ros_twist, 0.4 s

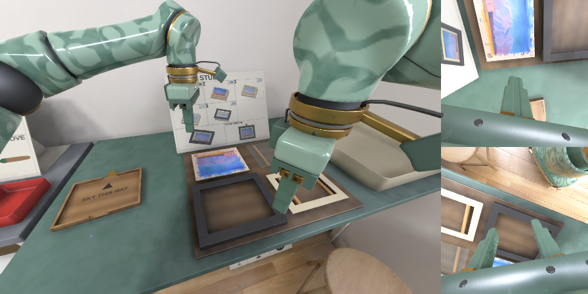R 437 -45 170, 0 0 -100, -91 42 0, 52. L 590 199 175, 0 1 -100, -98 -19 0, 0. Base. Camera 259 23 369, 79 21 -58, 26 -97 0

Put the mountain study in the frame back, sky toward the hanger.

right_twist: {linear: {x: 0.075, y: 0.095, z: -0.095}, angular: {x: 0.02, y: -0.01, z: -1.69}}
right_gripper: {position: 0.052}
left_twist: {linear: {x: 0.108, y: -0.021, z: -0.105}, angular: {x: -0.01, y: -0.01, z: 1.47}}
left_gripper: {position: 0.000}
cmd_vel: {linear: {x: 0.000, y: 0.000}, angular: {z: 0.000}}
